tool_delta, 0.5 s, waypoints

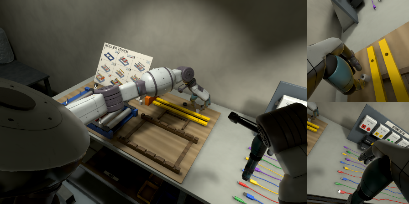R 341 475 377, 0 100 0, 72 0 70, 119, tips 21 -14 152, 30 130 154, 6 130 155. L 322 730 974, 7 97 22, -96 0 29, 24, tips 21 -36 153, 30 -80 155, 6 -81 155. Base. Camera 795, 3 59 81, 100 -6 0

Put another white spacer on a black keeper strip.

R499500500t500500500 L508501523499498500499t500499500i500501500m500501500 B500500500
